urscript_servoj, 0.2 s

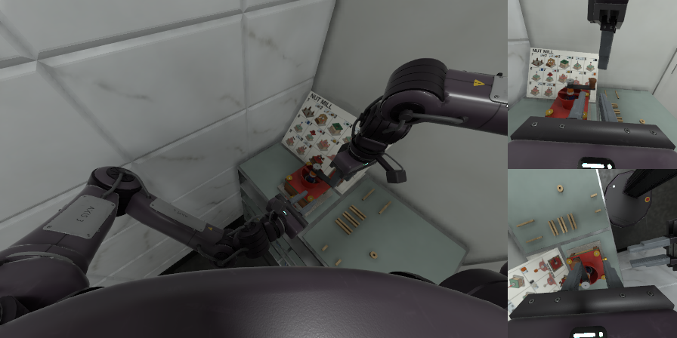R joints 128 63 -124 126 -81 14 -53, 385 -268 305, 0 0 -100, -38 92 0, 40. L joints 62 18 -126 116 53 -35 44, 350 -176 258, 56 -81 -17, -82 -57 0, 26. Torso joints 881. Base. Camera 128 -5 741, 57 -2 -82, -4 -100 0
servoj([2.2411, 1.1007, -2.1632, 2.2061, -1.4118, 0.2368, -0.9253]) # right
rq_move(162) # right
servoj([1.0835, 0.3092, -2.1981, 2.0234, 0.9190, -0.6169, 0.7611]) # left
rq_move(196) # left
set_torso([0.881])
set_base([0.000, 0.000, 0.0000])

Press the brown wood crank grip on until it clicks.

halt
